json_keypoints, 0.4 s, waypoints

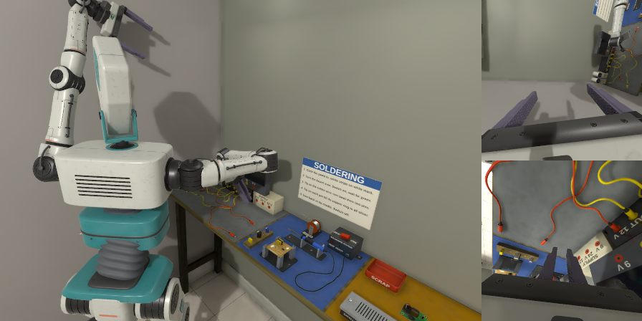R 399 -441 895, -12 -49 -86, 93 -37 8, 24. L 452 41 1616, 62 -64 -45, -51 10 -85, 128. Base. Camera -722 -426 1516, 94 2 -34, 4 -100 4
{"right": {"points": [413.5, -381.7, 998.9, 378.5, -432.4, 893.7, 418.8, -448.6, 897.1]}, "left": {"points": [377.1, 118.0, 1669.5, 413.9, 48.3, 1552.7, 489.8, 33.9, 1679.0]}, "base": [0.0, 0.0, 0.000]}

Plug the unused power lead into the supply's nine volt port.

{"right": {"points": [391.0, -414.8, 970.8, 333.2, -437.4, 865.8, 361.4, -470.6, 866.4]}, "left": {"points": [377.0, 118.1, 1669.3, 413.9, 48.3, 1552.5, 489.7, 33.9, 1678.8]}, "base": [0.2, -0.1, 0.000]}
